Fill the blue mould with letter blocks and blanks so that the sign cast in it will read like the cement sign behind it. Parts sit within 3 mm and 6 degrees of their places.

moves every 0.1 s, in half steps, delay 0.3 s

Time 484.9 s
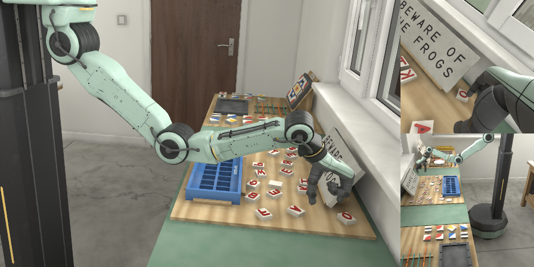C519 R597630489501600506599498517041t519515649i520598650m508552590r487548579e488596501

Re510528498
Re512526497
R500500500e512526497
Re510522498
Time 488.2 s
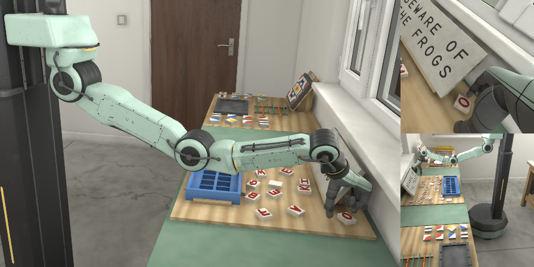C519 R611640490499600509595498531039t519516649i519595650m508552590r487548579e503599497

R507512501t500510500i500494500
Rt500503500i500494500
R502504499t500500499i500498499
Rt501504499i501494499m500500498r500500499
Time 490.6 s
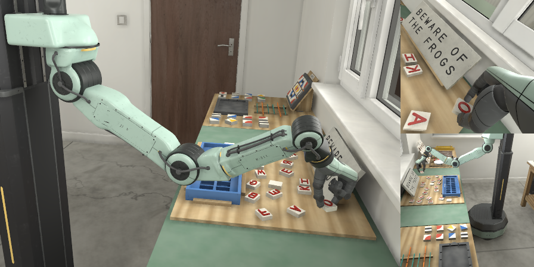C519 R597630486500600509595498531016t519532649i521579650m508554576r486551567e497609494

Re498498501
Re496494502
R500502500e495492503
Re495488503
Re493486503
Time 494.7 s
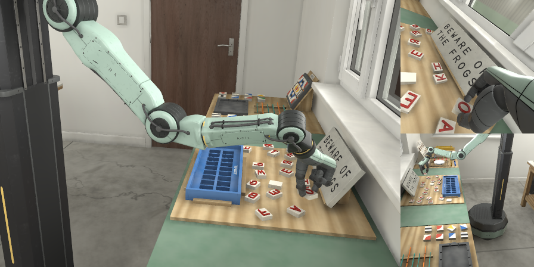C519 R586630505500600508587496549016t519532649i521579650m508554576r486551567e481583504

R440500606502468499500
R440500606502468499500
R440500603502468499500
R439500604502468499500
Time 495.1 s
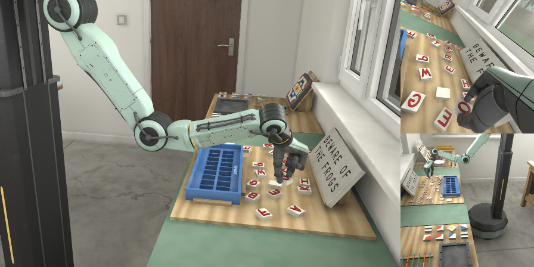C519 R573630528501600508573494568016t519532649i521579650m508554576r486551567e472592513

R439500604502468499500
R439500604504468498500
R440500603504468498500
R440502603504468498500
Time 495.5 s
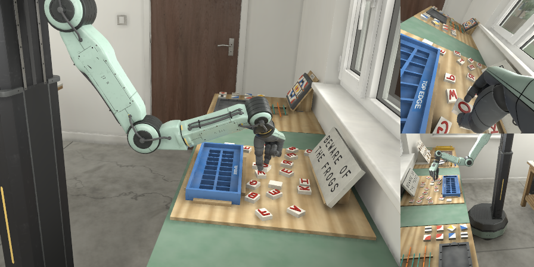C519 R559630551501600508555493583016t519532649i521579650m508554576r486551567e465598521

R440504603504470498500
R440514602504470498500
R444524597504470498500
R457528573502478499500
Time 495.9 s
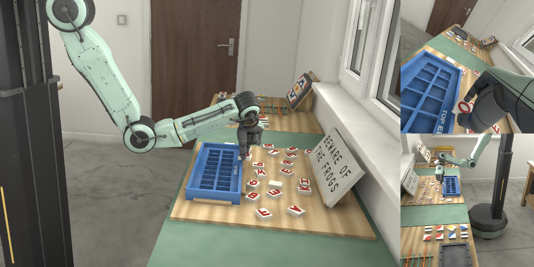C519 R546631574501600510533490594016t519532649i521579650m508554576r486551567e459601529

R473526546502486499500
R486516522503492501500
hold
hold
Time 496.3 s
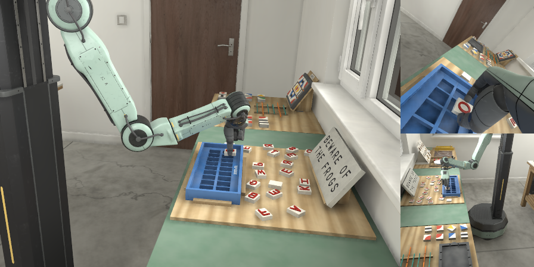C519 R535636592501599511514489598016t519532649i521579650m508554576r486551567e455602535

hold
R504502500
R507504501499502503500
R504506500
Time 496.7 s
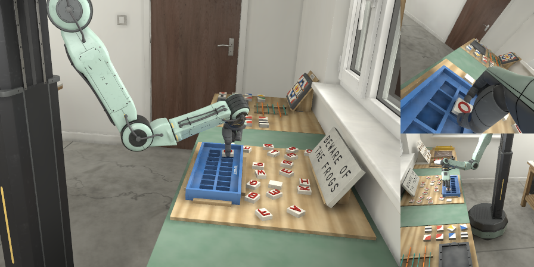C519 R534637594500599512512488599016t519532649i521579650m508554576r486551567e455602536

R502508499
R496506497
R494504496498500501500
R497506499493500508500
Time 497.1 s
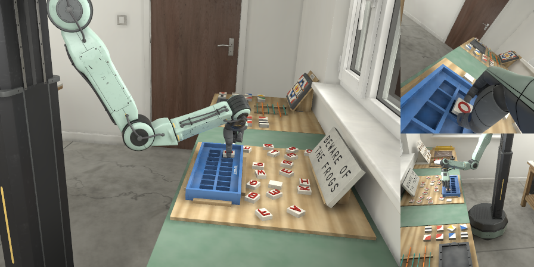C519 R535638594499599511513489599016t519532649i521579650m508554576r486551567e456602536

R504506505487500515500
R504504505488500512500
R504502503
hold
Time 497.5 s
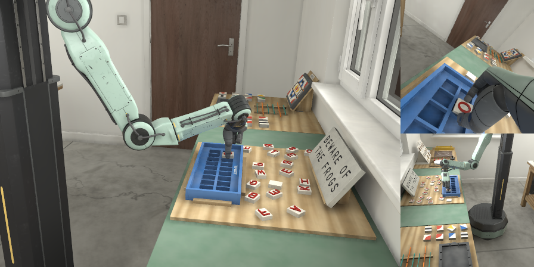C519 R534639594495600508513493599015t519532649i521579650m508554576r486551567e456601536

Rt501507499i500493499
Rt501505499i500496499m500500501r501500501
R501500497506500508500m500499503r501499503
R503496496514500516500
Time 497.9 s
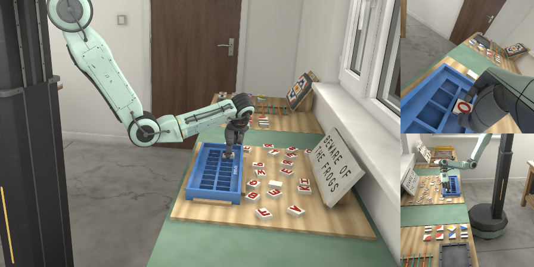C519 R535640594491600504514498599015t520532649i521579650m508554576r486551567e460599538

R503496496516498519500m500500503r500499503
R503496496515498517500t499503500i500497500m500500502
R501498497510500511500t499502500
R497502499503500505500t499503499i500496499
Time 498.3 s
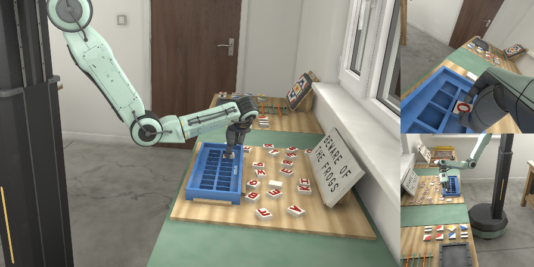C519 R535639594483598510514492599011t520534648i521576649m508553579r487550570e462598537

R498502501495500504500t500499501i500503501m500500502r500500502
R501502502t500499501i500503501m500500509r500498508
hold
R500502500r500499505
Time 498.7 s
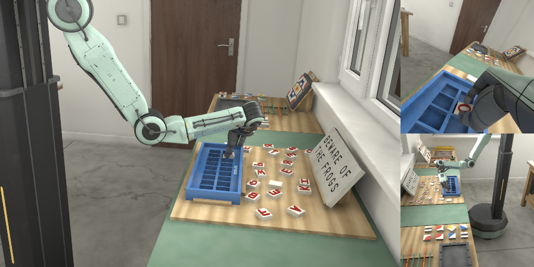C519 R534639594476596515514488598007t520537648i521573649m508553580r487550571e465597536

R500500500t499499500m500500502
R500498500t499495500i499503500
R500494500499500498500t499491500i499507500
R501494502497500493500t499488500i498510500
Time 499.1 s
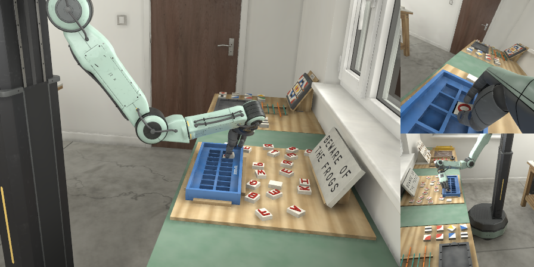C519 R535639594475596513514490598010t520536649i521577650m508553589r487548579e466596537

R501494502494500487500t500490500i499511500
R501494502491500482500t500493500i499508500
R502494504492500479500
R501498502492500479500
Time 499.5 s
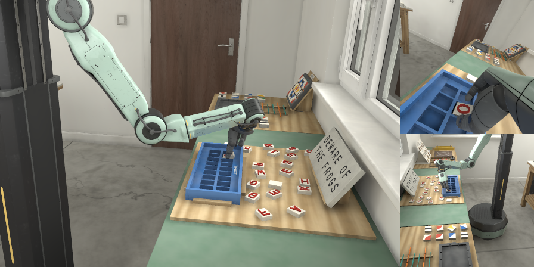C519 R535638594478597512514491599025t519525649i520585650m508552589r487548579e465596537

R503498501491500482500
R501500502493500486500
R501500502495500489500
hold
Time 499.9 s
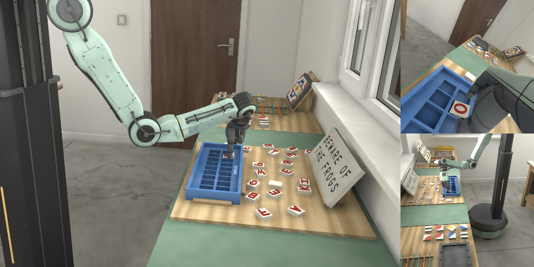C519 R536637594494600505513495599032t519520649i519591650m508552589r487548579e460599538

R500502500499500498500
hold
R500500500
Rt500503500i500498500
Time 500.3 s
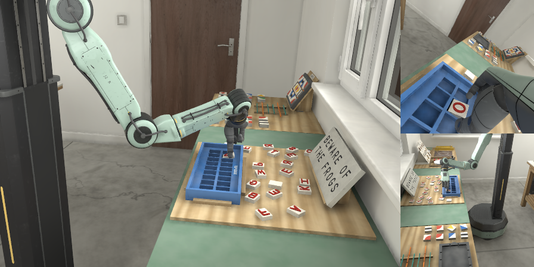C519 R536637594500600502513498599032t519520649i519591650m508552589r487548579e458600538

R500506500t500507500i500495500
R500516500499500503500t501510500i501492500
R500516500500500504500t500511500i501490500
Rt500505500i500494500
Rt500500499i501494500
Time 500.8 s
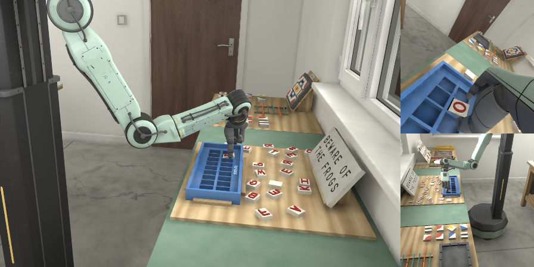C519 R536639594500600502513498599026t519525649i519588650m508552589r487548579e458600538

R500500500t500503499i500497499
Rt501508498i501494498m500500498r500501498
Rt501512498i501491498m500499496r500500496
R500498500i501491498
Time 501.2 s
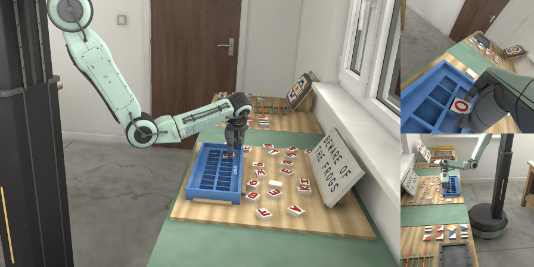C519 R536640594498600502513498599018t519530649i520581651m508552589r487548579e458600538

R500496500m500500496r500500497
R500492500501500502500m500500496r500500497
R502488499503500505500m500500496r500500497
R504486498506498513500m500500496r500501497
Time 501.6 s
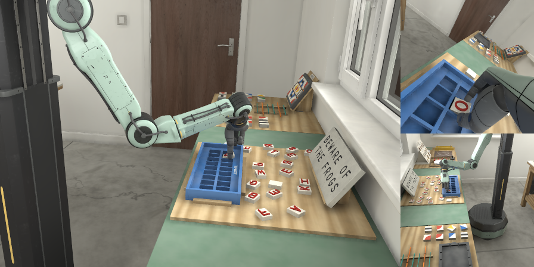C519 R536640594498600502513498599015t520532649i520580650m508552586r487548576e458600538

R506490499509498520500m500500496r500501497
R505496497512500525500
R505498497513500527500m500501497r500501497
R505500497510498522500
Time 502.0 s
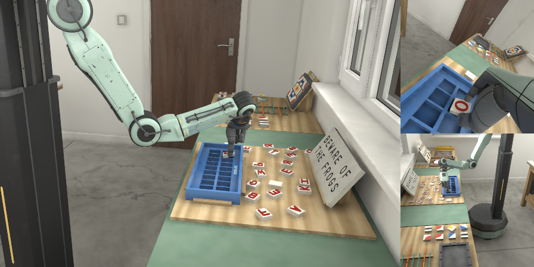C519 R537637594491599505512496599015t519532649i520580650m508552580r487549572e461599538

R504500498508498516500
R502500499504500509500m500501499r500502499
hold
R500498500
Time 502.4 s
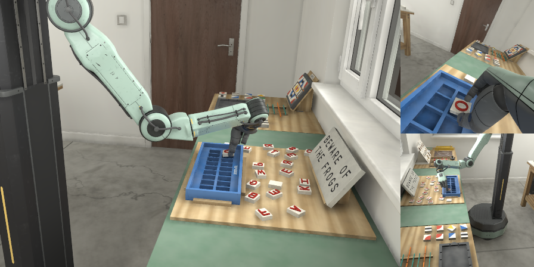C519 R537637594474596513512490599015t519532649i520580650m508553577r487550568e469594537

R500498500500500500500
hold
R500500500
R499506498501500502500
R499512498500502504500
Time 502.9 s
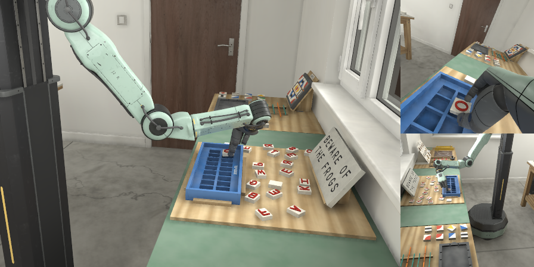C519 R537637594471595514513489599016t519532649i520580650m508554576r487552568e471593537

R498512496
R496506495499500503500
R497506499493500508500
R502508504486500513500
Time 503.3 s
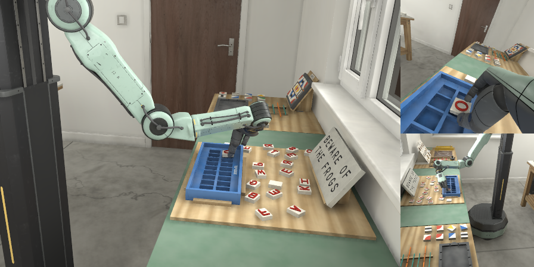C519 R537638594470594515514489598016t519532649i520580650m508554576r487552568e471593537

R503506505488500512500
R501502502494500505500
hold
hold
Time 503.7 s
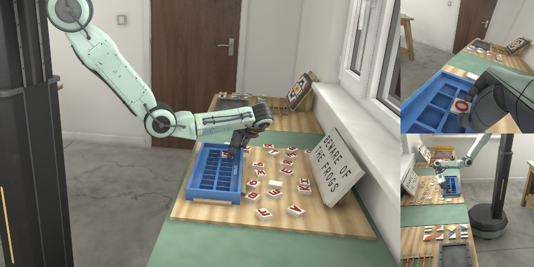C519 R537640593464593510514495599016t519532649i520580650m508554576r487552568e474590538

R501500502t501509498
R504502503498500501500t501504499i501496499
Rt500499500i500501500
R500498500
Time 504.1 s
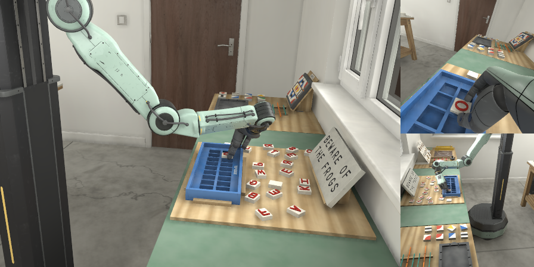C519 R537640593462592507515498599016t519532649i520580650m508554576r487552568e475589539

Rt500499500
R500498500i500501500
R500490500t500498500i500502500
R502482499t500494500i499505500m500499502r500499502
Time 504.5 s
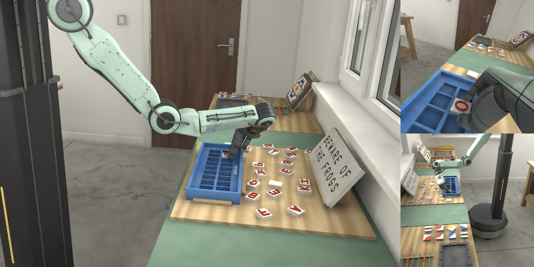C519 R537640594461592507515499599018t519531649i520582650m508554576r487552568e476589540

R508478494499500498500t500492500i499508500m500499507r500498506
R519474484498500492500t500493500r500499506
R545474463498502481500m500500507r500499507
R571478444497502470500m499500507r500499506
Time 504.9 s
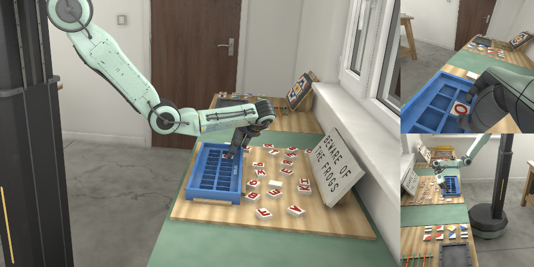C519 R537638594461592507514499599022t519528649i520584650m508554576r487552568e476589539

R588486429495502467500r500498505
R593494425495502467500
R596498426495502465500
R596500426494502463500m500500501
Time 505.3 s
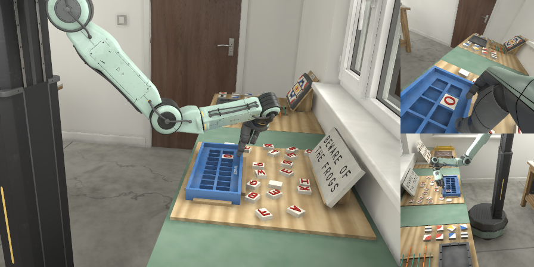C519 R547633586475597505515499599031t519522649i519591650m508552586r487550577e478587537

R595500424494502463500
R595504424494502463500
R596516426494502463500
R591526430495502465500
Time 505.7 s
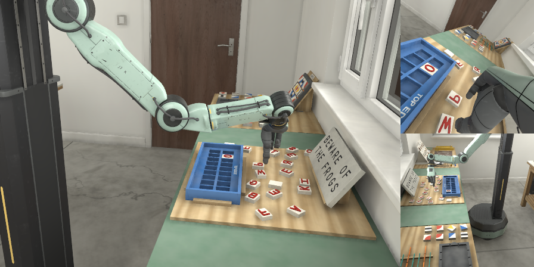C519 R570633569500600502516498599031t519521649i519591650m508552589r487548579e484583530

R567530446496502473500
R543528464496502482500
R521518483
hold
